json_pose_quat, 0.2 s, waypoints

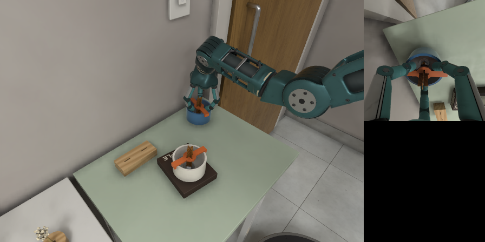R 593 -196 59, 5 2 -100, -46 89 0, 42, tips 0 -29 151, 24 14 151, -28 16 152. Camera 350 416 558, 34 -67 -66, -89 -46 1
{"arm": {"position": [0.593, -0.196, 0.059], "rotation": [0.025, -0.237, 0.971, 0.006], "gripper": 0.042, "thumb": [0.000, -0.029, 0.151], "index": [0.024, 0.014, 0.151], "middle": [-0.028, 0.016, 0.152]}}

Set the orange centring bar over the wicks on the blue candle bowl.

{"arm": {"position": [0.593, -0.196, 0.061], "rotation": [0.024, -0.237, 0.971, 0.007], "gripper": 0.047, "thumb": [0.000, -0.031, 0.152], "index": [0.026, 0.015, 0.151], "middle": [-0.028, 0.016, 0.153]}}
